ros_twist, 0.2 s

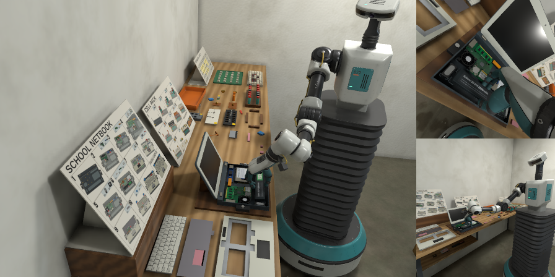R 613 -295 39, -19 13 -97, 25 -95 -17, 31, tips 14 24 124, 23 70 125, 6 70 125, -10 43 56, -22 41 51. Base. Camera 1617 -134 810, -81 -31 -50, -38 93 3

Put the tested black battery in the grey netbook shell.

twist: {linear: {x: 0.001, y: 0.001, z: -0.016}, angular: {x: 0.02, y: 0.00, z: 0.00}}
gripper: {position: 0.016}
thumb: {thumb_x: 0.000, thumb_y: 0.000, thumb_z: 0.000}
index: {index_x: 0.000, index_y: 0.000, index_z: 0.000}
middle: {middle_x: 0.000, middle_y: 0.000, middle_z: 0.000}
ring: {ring_x: 0.000, ring_y: 0.000, ring_z: 0.000}
little: {little_x: 0.000, little_y: 0.000, little_z: 0.000}
cmd_vel: {linear: {x: 0.000, y: 0.000}, angular: {z: 0.00}}
